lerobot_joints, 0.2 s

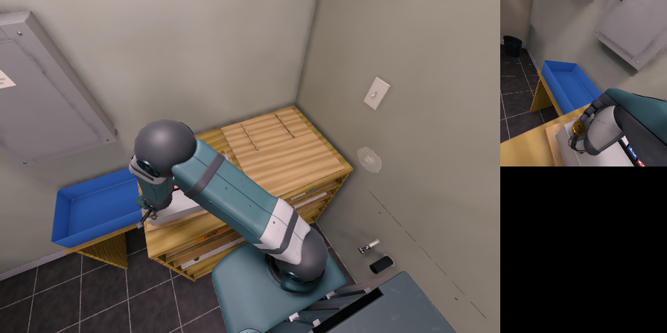R joints -40 47 112 -17 15, 471 380 96, -7 15 -99, 88 47 1, 20, tips 15 23 124, 15 71 126, 6 43 74. Torso joints 748. Base. Head -24 54. Camera 7 143 870, 54 -24 -81, -41 -91 0
{"j1.pos": -40.3, "j2.pos": 47.0, "j3.pos": 111.8, "j4.pos": -17.2, "j5.pos": 15.1, "grip.pos": 20, "thumb_x.pos": 15.1, "thumb_y.pos": 22.7, "thumb_z.pos": 124.4, "index_x.pos": 15.3, "index_y.pos": 71.0, "index_z.pos": 125.7, "middle_x.pos": 6.0, "middle_y.pos": 43.4, "middle_z.pos": 73.9, "t1.pos": 747.6, "forward.pos": 0.0, "left.pos": 0.0, "turn_left.pos": 0.0, "pan.pos": -24.4, "tilt.pos": 53.9}

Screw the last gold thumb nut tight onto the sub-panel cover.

{"j1.pos": -41.4, "j2.pos": 46.9, "j3.pos": 110.4, "j4.pos": -14.8, "j5.pos": -1.3, "grip.pos": 20, "thumb_x.pos": 15.0, "thumb_y.pos": 22.6, "thumb_z.pos": 124.2, "index_x.pos": 15.1, "index_y.pos": 70.5, "index_z.pos": 125.6, "middle_x.pos": 5.8, "middle_y.pos": 43.7, "middle_z.pos": 73.7, "t1.pos": 747.6, "forward.pos": 0.0, "left.pos": 0.0, "turn_left.pos": 0.0, "pan.pos": -24.3, "tilt.pos": 53.9}
